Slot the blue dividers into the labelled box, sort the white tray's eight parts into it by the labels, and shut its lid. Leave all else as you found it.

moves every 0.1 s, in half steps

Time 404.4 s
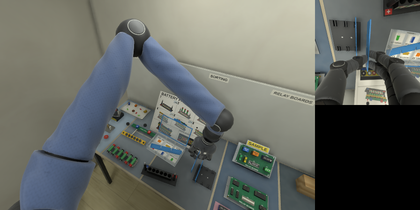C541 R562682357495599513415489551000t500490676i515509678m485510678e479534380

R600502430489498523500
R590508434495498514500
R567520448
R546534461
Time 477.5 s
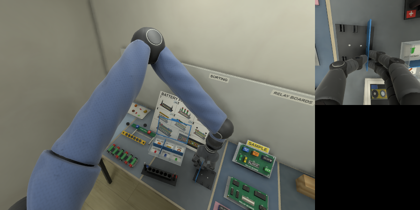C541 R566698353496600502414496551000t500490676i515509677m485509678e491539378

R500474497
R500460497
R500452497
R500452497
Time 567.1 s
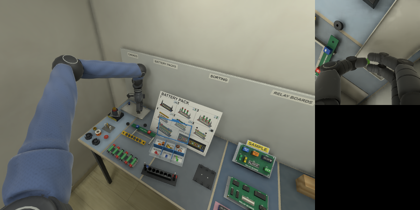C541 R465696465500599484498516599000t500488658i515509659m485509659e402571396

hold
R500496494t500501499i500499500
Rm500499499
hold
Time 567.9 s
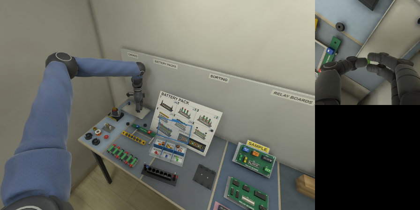C541 R465690463500600492503508600000t500489658i515509659m485508660e395565393

R504440450545520494500t500502499i500498499e408452454
R508456435549524495500m500498499
R515468419549528498500t500502499
R520482399535536501500
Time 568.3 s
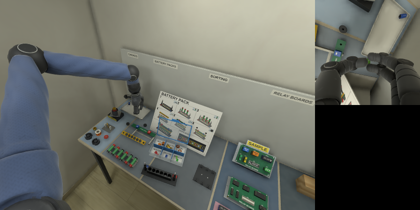C541 R467681453503597522518477596000t500489658i515509659m485508660e375555382

R523492382516544507500e479472479
R525498374504548513500e504470490
R527496372499552516500e516472496
R535498375496556516500e525476503
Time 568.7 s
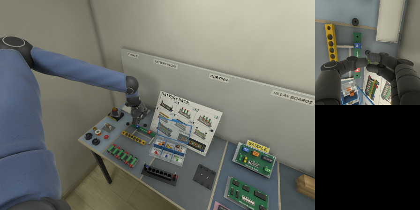C541 R473679425507594533554469578000t500489658i515509659m485508660e373547378

R545498379496558516500e540478511
R557498385497558514500e553484518
R569498392499558513500e568488525
R582498401500558511500e582492530
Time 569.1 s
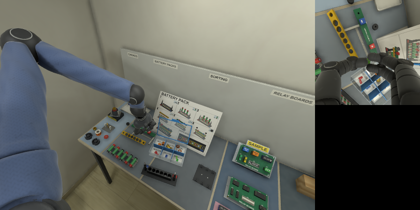C541 R486679401510595529584476548000t500489658i515509659m485508660e384541380

R589498408500558511500e594496533
R597498418502556510500e599502533
R604498425500554508500e606508531
R608498432497552509500e611510527
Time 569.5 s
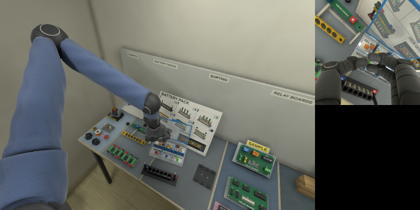C541 R507680383514596525598484508000t500489658i515509659m485508660e407540387

R611498435493548510500e615514526
R605512441482544516500e622524524
R594530447471538524500
R567552462473530524500
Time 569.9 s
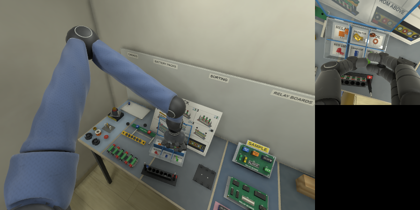C541 R529683370507599509597495477000t500489658i515509659m485508660e434543392

R541566478483524517500
R517562488492514509500
R503548494
R497526497
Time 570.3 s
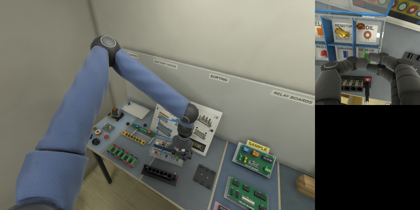C541 R535696367499600500594501466000t500489658i515509659m485508660e448551394

hold
hold
hold
R500498497
hold
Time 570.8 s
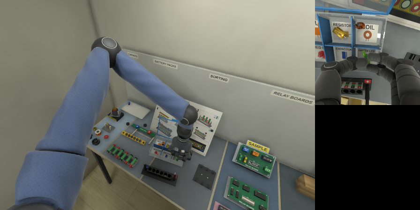C541 R535698367499600500594501466000t500489658i515509659m485508660e448552394

hold
R499498499
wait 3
Rt500500499i500499500m500500499
Rt500496500i500504501m500505500
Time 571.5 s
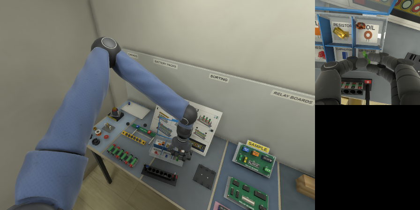C541 R534698367499600500594501466000t500489658i515509659m485508660e448552395

Rt500492501i500508501m500509500
Ri500509501m500509501
Ri500506500
Rt500498500i500502500
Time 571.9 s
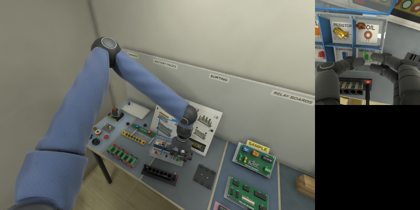C541 R534698367499600500594501466013t500482659i515517660m485517660e448552395

hold
R500496497
R500474497
R499446499501496499500
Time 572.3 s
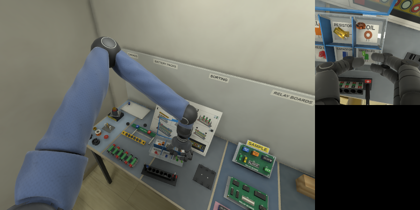C541 R534696367499600500594501466014t500481659i515517660m485518660e447551394

R479424507510486490500e443460489
R454416519520476480500
R425432533527468476500
R409462545528464474500
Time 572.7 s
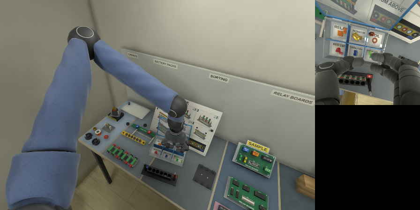C541 R528682371509599511597494478014t500481659i515517660m485518660e427541391

R402486555518458481500
R402494563506454489500e391498480
R406496573499452493500e399500477
R410494580499450493500e408506477
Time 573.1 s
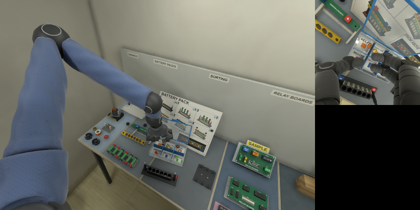C541 R504679387514596525597482513014t500481659i515517660m485518660e402540386

R416494586499446493500e413512480
R423494590500444492500e426516481
R429494596498444490500e433518482
R433494597500444489500e442520485
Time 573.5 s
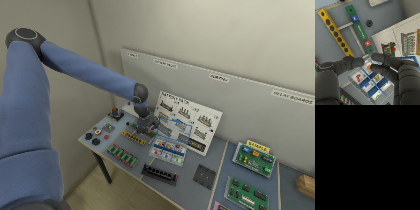C541 R488678404511595528585476547014t500481659i515517660m485518660e384542380

R440494598501444487500e452524489
R443494598501444487500e459528493
R443492601501444487500e465530496
R443492601503446486500e469534498
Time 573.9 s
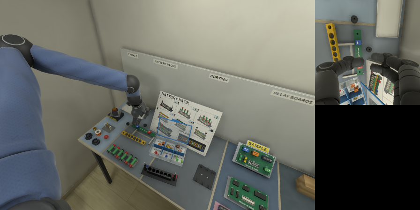C541 R473678429507595531551470580014t500481659i515517660m485518660e373547377

R443494601503446486500e472536500
R443494604504446484500e477538503
R442494605504446484500e482538504
R443492604505448486500e487540507
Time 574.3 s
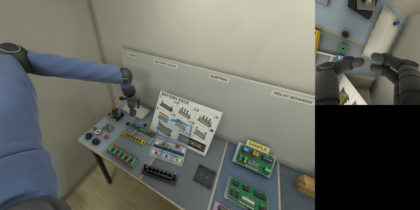C541 R462677449505594534516465592014t500481659i515517660m485518660e367554376

R443492604504452487500e494540511
R443492604501454487500e504538516
R447492600489458489500e529536528
R453492594473464493500e570518543
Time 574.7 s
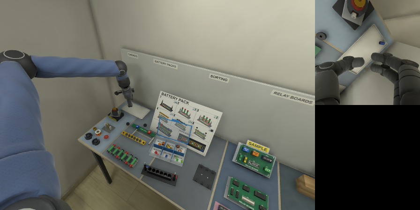C541 R447676475502595532475469592014t500481659i515517660m485518660e367561379

R461492580466472498500e602502553
R468492564466478500500e621490551
R470490557470482502500e629498551
R471490553477484500500e617520547
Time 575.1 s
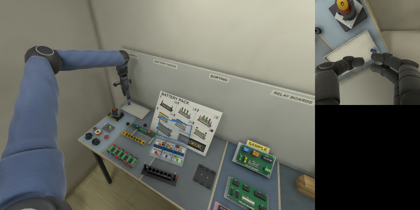C541 R439676490500600507458494591014t500481659i515517660m485518660e389559389

R474492547486486500500
R483494528
R496494507500498503500
hold
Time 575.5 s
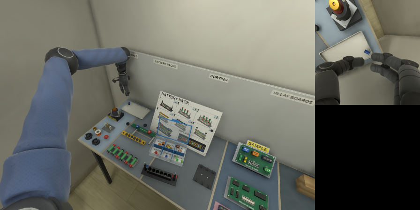C541 R435676497500600500452500588014t500481659i515517660m485518660e400562393

hold
hold
hold
hold
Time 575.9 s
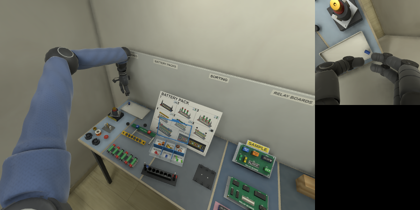C541 R435675497500600500453500588014t500481659i515517660m485518660e400562393

hold
hold
R501518496503500500500t500497500i500503500m500503500
R501542496506500503500t500490501i500510500m500510500
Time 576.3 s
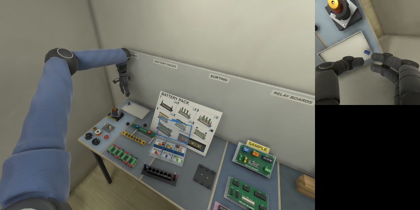C541 R435679497499600501453498588017t500479659i515519660m485519660e400563393

R501556496507500504500
R501560496510500504500t500493500
R501562496510500504500
R503560494510500504500e493560510
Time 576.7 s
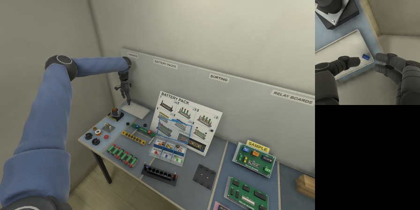C541 R435692497496600507453491588034t500471659i515527660m485527660e396570394

R503554494510500504500e492560509
R501550496507500504500
R500538497506500503500
R501528496
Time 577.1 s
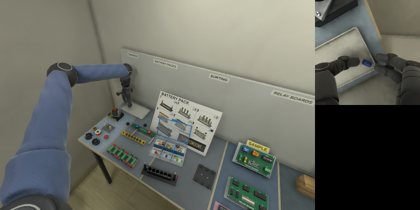C541 R436702497493599512453487587034t500471659i515527660m485527660e393579395

R503512489
R507500482
R510494479
R508496480
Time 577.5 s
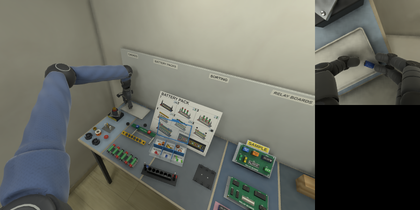C541 R437704494493599512453486587034t500471659i515527660m485528660e391580394

R508498480
R508500480
R510502479497500500500
R508502480496500499500
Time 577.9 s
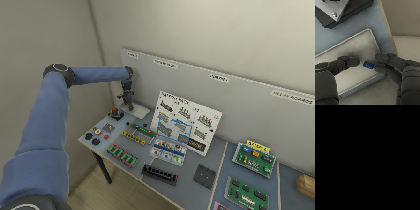C541 R439705490493599511453487587034t500471659i515527660m485528660e389580394

R510500482493500496500
R510498482491500494500e514510505
R508498480493500496500
R507496482493500496500
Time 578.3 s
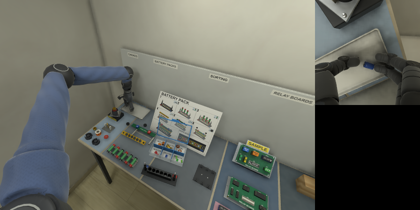C541 R441706487497600506453493588034t500471659i515527660m485528660e389580394

R504496487
hold
hold
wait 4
R500494497
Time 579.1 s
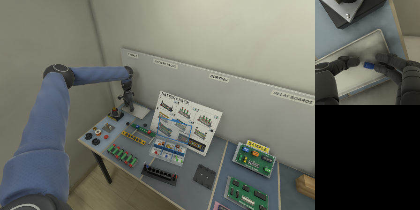C541 R442706486498600505453495588034t500471659i515527660m485528660e389581394

hold
hold
hold
R503480497
R506462500
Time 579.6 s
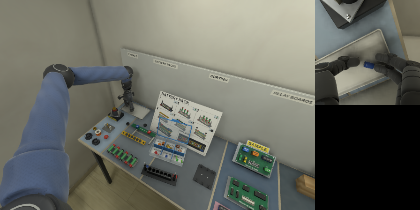C541 R442705486498600505453495588034t500471659i515527660m485528660e389580394

R507448501
R507446501
R507452501e524480504
R506462500
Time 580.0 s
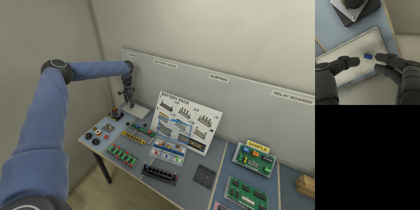C541 R443694487498600505453495588034t500471659i515527660m485528660e390574393

R503476500
hold
hold
hold
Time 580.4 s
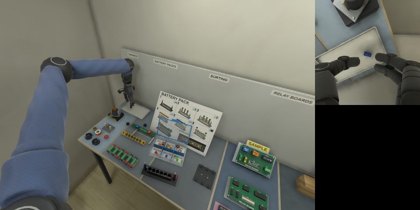C541 R444692487498600505453495588034t500471659i515527660m485528660e391572393

R493496499501520501500
R482496502506540503500
R477496503509550503500
R480496503511552503500e486482492
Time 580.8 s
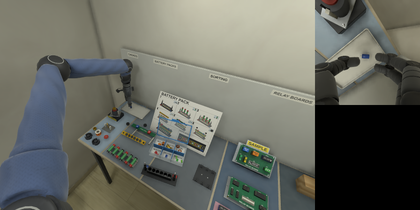C541 R441692488497600508470492595034t500471659i515527660m485528660e388569391

R483498503511554503500e490480493
R484498502510556504500
R484498502509556508500
R486498503509554508500
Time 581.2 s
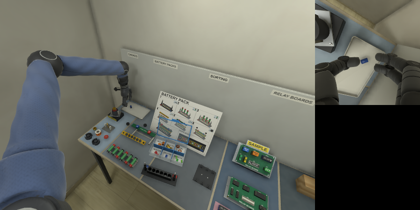C541 R438692489499599516512485598034t500471659i515527660m485528660e385563389

R493500501504554507500e517486503
R500500500500554508500
R508500497497556509500
R511500494494554509500
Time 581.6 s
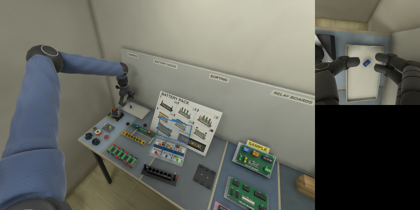C541 R437693490499598518556486582034t500471659i515527660m485528660e388558388

R514500494492554509500e555490515
R515498493492554509500e562488516
R518496493490556507500
R518496493490554504500
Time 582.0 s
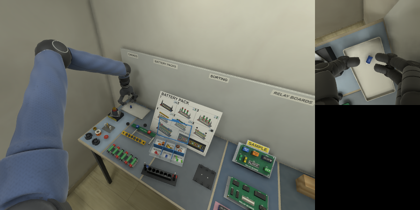C541 R441694489499599511585495553034t500471659i515527660m485528660e398553390

R517498491492548503500
R517498491494540503500
R510496493497524503500
hold
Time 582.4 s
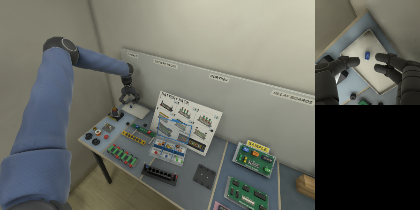C541 R444694488499600507597499526034t500471659i515527660m485528660e405551391

hold
R499496499
R500500497t500506500i500496500m500496500
R500518497i500495500m500495500e511526511
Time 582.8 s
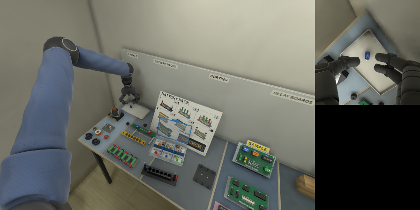C541 R444694488499600507597499526033t500472659i515527660m485527660e405551391

R503534497501500499500t500505500i500495500m500495500e510538515
R501538499t500501499i500499499m500499499e507542515
R500534497t500501500i500499500m500498500e509540514
R500530494t500499500i500499500m500499500e510536513
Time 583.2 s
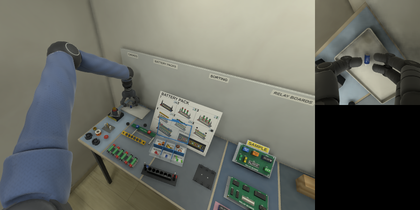C541 R444703488500600507597498526024t500476658i515523660m485523660e405557393

R501524496t500501499i500497499m500497499
R500512497t500500499i500499500m500499500
Rt500501500
Rt500500501m500501501
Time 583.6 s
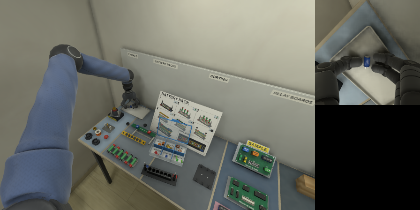C541 R445706488500600507597498526022t500477658i515521660m485521659e405559394

hold
Rt500504500i500496500m500497501
Rt500505500m500496501
Ri500495500
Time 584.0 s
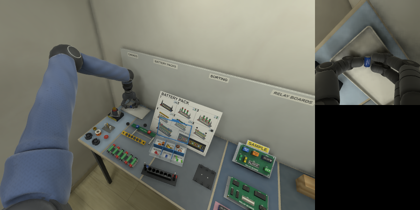C541 R444706488500600507597498526016t500480658i515519660m485519659e405559394

Rt500503501i500495501m500496501
Rt500499501m500496501
Rt500499500i500500499m500501501
Rt500501499i500499499m500500499
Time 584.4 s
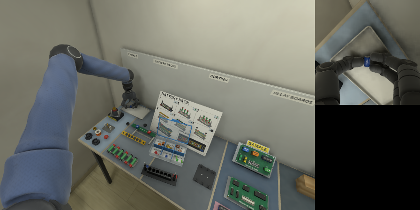C541 R445706488500600507597498526013t500481659i515516660m485516660e406559394

Rt500503498i500499498m500500499
hold
Ri500498499m500498500
hold
hold
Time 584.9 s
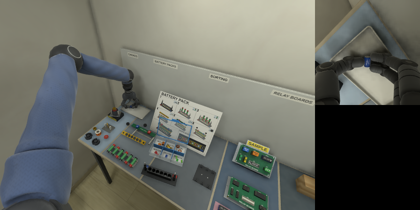C541 R444707488500600507597498526012t500482658i515516659m485516659e405559394

R500490497
R500482497
R500470497
R499462496
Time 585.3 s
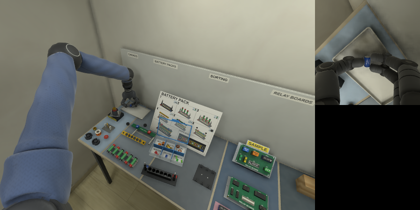C541 R444703488500600507597498526012t500482658i515516660m485516660e405557393

R499456496
R500456497499498499500
R500470497
R499488499500500500500
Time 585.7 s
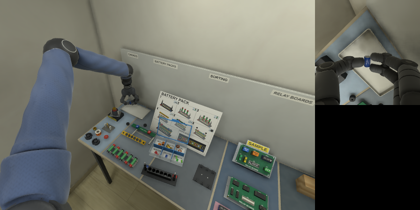C541 R444696488501600507596498527012t500482658i515516660m485516660e404553392

hold
hold
R501466490506502500500e499482493
R503436480514504500500e481450476
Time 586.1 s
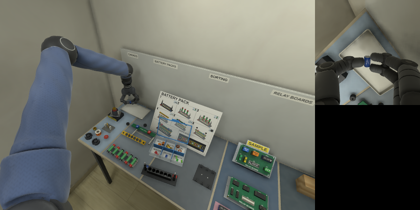C541 R445692488500600510597497525012t500482658i515516660m485516660e404550390

R508426457527506498500e453432460
R515436433537508500500
R523448413537510500500
R534470394525512500500e461452459
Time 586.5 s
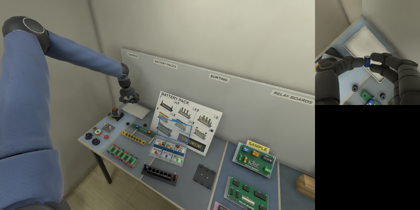C541 R449680473502594534598492518012t500482658i515516660m485516660e391533379

R538490381511514500500e481464471
R540498374501516501500e493470479
R541496375496516501500e501474484
R544496378494516503500e511478491
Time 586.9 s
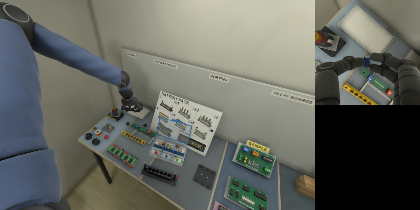C541 R458679447504593536600493506012t500482658i515516660m485516660e388523372

R548498379493516504500e521480496
R555498381493518501500e527484498
R561498383493518501500e534486502
R567498389493518501500e541490509
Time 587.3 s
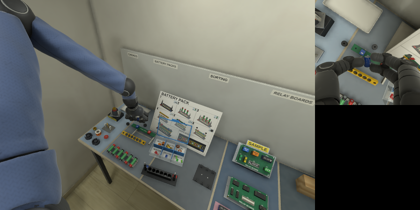C541 R469679425507594533600495495012t500482658i515516660m485516660e393518370

R572498395493518501500e548494514
R578498397496518501500e554496516
R584498400496518499500e564500518
R588498404496518499500e571502519
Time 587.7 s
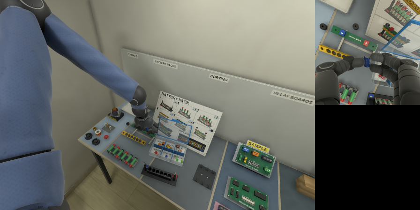C541 R488679400511595529598495480012t500482658i515516660m485516660e405515372

R589496408494516500500e577506522
R592498408492516500500t500502500i500498500m500497499e582510522
R591504413483514506500e592514523
R588520418469512515500e606530528
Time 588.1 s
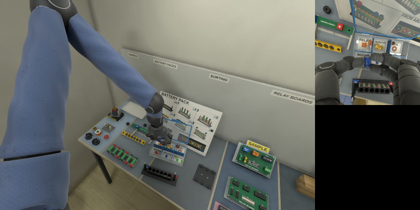C541 R508681381510598518595496470012t500481659i515516660m485515659e424515375

R576540434465510519500e607548537
R549560458472508517500e591560539
R524566479482506510500e567560535
R507556490
